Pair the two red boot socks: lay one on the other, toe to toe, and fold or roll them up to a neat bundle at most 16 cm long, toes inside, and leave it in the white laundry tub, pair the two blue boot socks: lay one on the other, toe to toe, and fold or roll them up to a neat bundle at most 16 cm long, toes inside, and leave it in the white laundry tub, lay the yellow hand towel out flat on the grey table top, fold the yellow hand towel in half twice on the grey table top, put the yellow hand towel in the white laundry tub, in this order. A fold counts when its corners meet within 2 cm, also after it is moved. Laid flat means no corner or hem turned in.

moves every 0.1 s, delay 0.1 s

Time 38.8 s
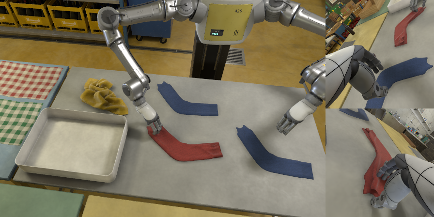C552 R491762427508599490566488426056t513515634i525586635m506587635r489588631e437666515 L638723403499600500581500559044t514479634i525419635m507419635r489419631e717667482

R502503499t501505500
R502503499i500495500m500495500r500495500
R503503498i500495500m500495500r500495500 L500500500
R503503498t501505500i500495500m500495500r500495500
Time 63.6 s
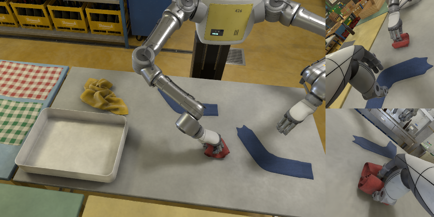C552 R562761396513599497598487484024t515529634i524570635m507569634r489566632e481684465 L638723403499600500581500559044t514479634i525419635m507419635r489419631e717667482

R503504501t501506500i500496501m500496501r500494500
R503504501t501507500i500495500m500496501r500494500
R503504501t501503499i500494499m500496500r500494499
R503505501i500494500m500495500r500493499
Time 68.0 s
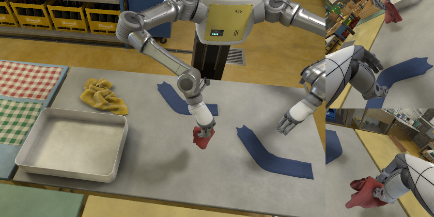C552 R547714389506600499547496412007t516533635i525556636m505557636r489553632e468647474 L638723403499600500581500559044t514479634i525419635m507419635r489419631e717667482

Rt505539483
Rt505539483
Rt505539483
Rt505539483
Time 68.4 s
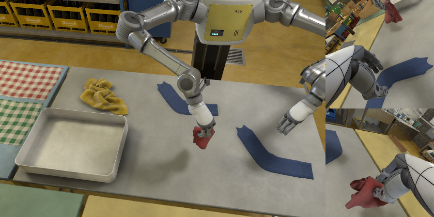C552 R547714389506600499547496412007t516533635i525556636m505557636r489553632e468647474 L638723403499600500581500559044t514479634i525419635m507419635r489419631e717667482

Rt505539483
Rt505539483
Rt505539483
Rt505539483
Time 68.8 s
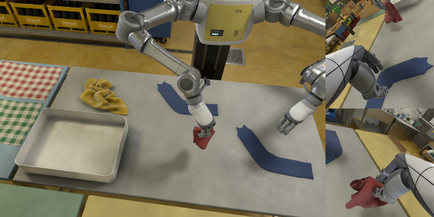C552 R547714389506600499547496412007t516533635i525556636m505557636r489553632e468647474 L638723403499600500581500559044t514479634i525419635m507419635r489419631e717667482

Rt505539483 B500493500
Rt505539483 B500479499
Rt505539483 B499463499
Rt505539483 B499452499
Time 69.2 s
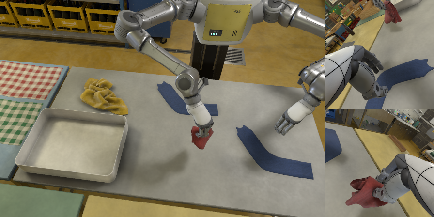C552 R540714389506600499547496412007t516533635i525556636m505557636r489553632e460647474 L631723402499600501581501559044t514479634i525419635m507419635r489419631e709667482

Rt505539483 B499447499
Rt505539483 B499451499
Rt505539483 B499461499
Rt505539483 B499477499
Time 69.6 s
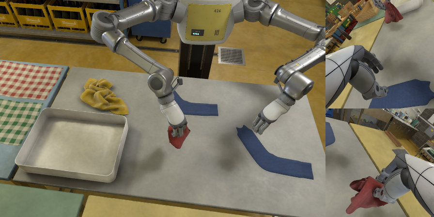C552 R517714390507600499547495412007t516533635i525556636m505557636r489553632e443647475 L609722403500600500581500558044t514479634i525419635m507419635r489419631e692667482

Rt505539483
Rt505539483
Rt505539483
Rt505539483
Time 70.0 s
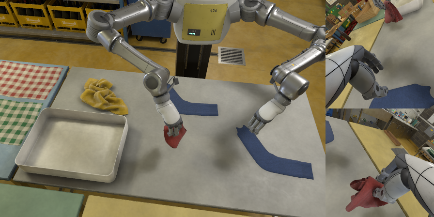C552 R516714390506600499547496412007t516533635i525556636m505557636r489553632e437647475 L608723403499600500581500558044t514479634i525419635m507419635r489419631e687667483

Rt505539483
Rt505539483
Rt505539483
Rt505539483
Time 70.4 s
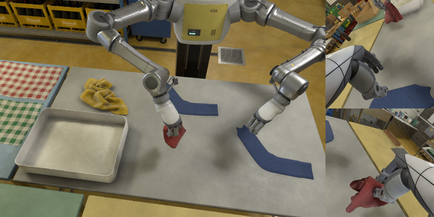C552 R515714390507600499547496412007t516533635i525556636m505557636r489553632e437647475 L606723403500600500581500558044t514479634i525419635m507419635r489419631e687667482

Rt505539483
Rt505539483
Rt505539483
Rt505539483
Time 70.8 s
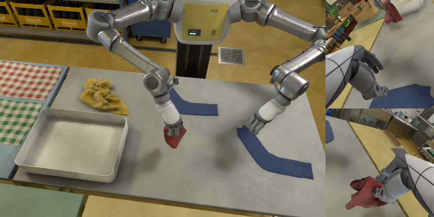C552 R515714390506600499547496412007t516533635i525556636m505557636r489553632e437647475 L607723403499600500581500558044t514479634i525419635m507419635r489419631e687667482

Rt505539483
Rt505539483
Rt505539483
R495499500500501500500t505539483
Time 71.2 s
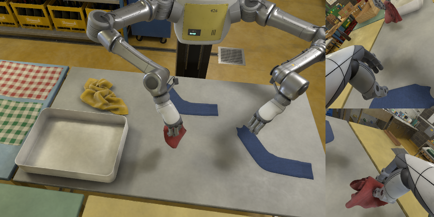C552 R515714390506600499547496412007t516533635i525556636m505557636r489553632e437647475 L607723403499600500581500558044t514479634i525419635m507419635r489419631e687667482

R483498498499504500500t505539483
R469496494497507500500t505539483
R455495491496510500500t505539483
R446495489496511500500t505539483
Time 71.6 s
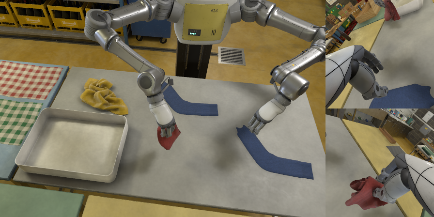C552 R503713387506600495539493408007t516533635i525556636m505557636r489553632e432648480 L607723403499600500581500558044t514479634i525419635m507419635r489419631e687667482

R443495489496512501500t505539483e484500517
R443494488495512501500t505539483e487499515
R444494488495513500500t505539483
R444494488496513500500t505539483
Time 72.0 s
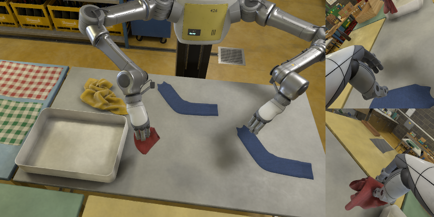C552 R479711381504599487522487403007t516533635i525556636m505558636r489553632e425648488 L607723403499600500581500558044t514479634i525419635m507419635r489419631e687667482

R444494488496512501500t505539483
R444494488495512501500t505539483
R444494488495513501500t505539483e495503506
R445494488495513501500t505539483
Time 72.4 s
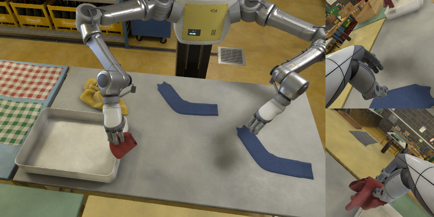C552 R458709376502598482507482402007t516533634i525556636m505558636r489553632e422650492 L607723403499600500581500558044t514479634i525419635m507419635r489419631e687667482

R445494488495512501500t505539483m501487493
R450495489496511501500t505539483
R461496492497509501500t505539483
R476497495497506501500t505539483
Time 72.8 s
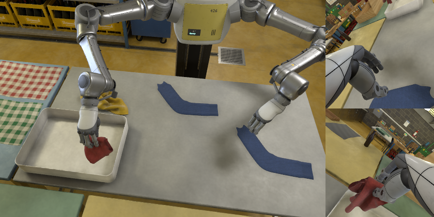C552 R435707370498597476491476403007t516533634i525556636m506558636r489553632e420651494 L607723403500600500581500558044t514479634i525419635m507419635r489419631e687667482

R490497498t505539483
Rt505539483
Rt505539483
Rt505539483
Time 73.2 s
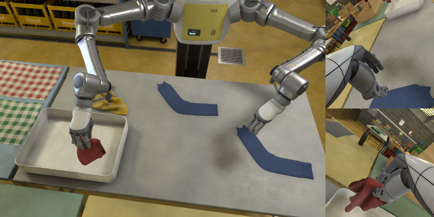C552 R430707369496597474488474404007t516533634i525556636m506558636r489553632e419652494 L607723403500600500581500558044t514479634i525419635m507419635r489419631e687667482

Rt505539483
Rt505539483
Rt505539483
R502498502t505539483
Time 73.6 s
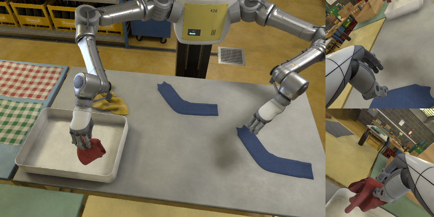C552 R431707369496597474488474404007t516533634i525556636m506558636r489553632e419652494 L607723403500600500581500558044t514479634i525419635m507419635r489419631e687667482

Rt505539483
Rt505539483
Rt505539483
Rt505539483
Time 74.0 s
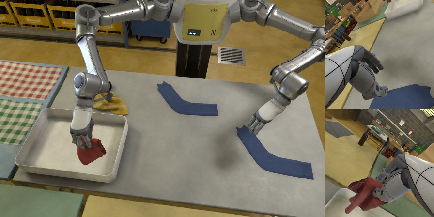C552 R431707369496597474488474404007t516533634i525556636m506558636r489553632e419652494 L607723403500600500581500558044t514479634i525419635m507419635r489419631e687667482

Rt505539483
Rt505539483
Rt505539483
Rt505539483
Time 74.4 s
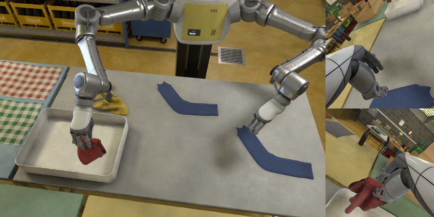C552 R431707369496597474488474404007t516533634i525556636m506558636r489553632e419652494 L607723403500600500581500558044t514479634i525419635m507419635r489419631e687667482

Rt505539483
Rt505539483
Rt505539483
R501501500t505539483
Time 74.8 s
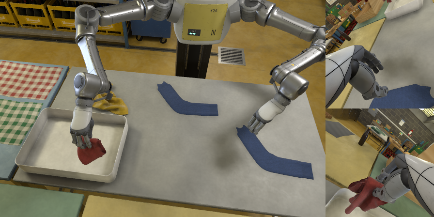C552 R431707369496597474488474404007t516533634i525556636m506558636r489553632e419652494 L607723403500600500581500558044t514479634i525419635m507419635r489419631e687667482

R501510499t505539483
R502521497t505539483
R503532494t505539483e507517487
R503539492t505539483
